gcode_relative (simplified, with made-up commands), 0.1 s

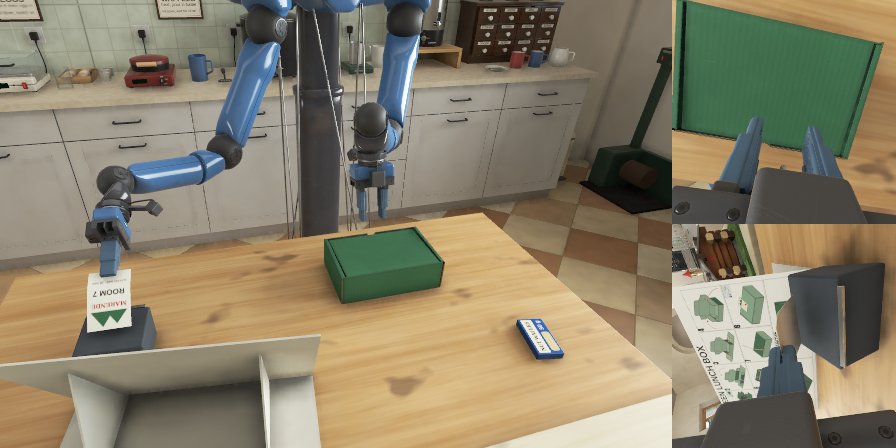R 577 -666 156, 89 -11 -44, -44 4 -90, 0. L 551 -88 163, 21 -1 -98, -8 -100 0, 40. Base. Camera 1356 -493 683, -80 31 -52, 35 94 2

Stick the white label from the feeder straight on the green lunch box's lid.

T1 G91 G1 X3.0 Y10.1 Z-0.2 A0.0 B0.3 C0.0 S0.0
T2 G91 G1 X7.9 Y-4.4 Z5.3 A-1.0 B-0.3 C0.5 S39.7
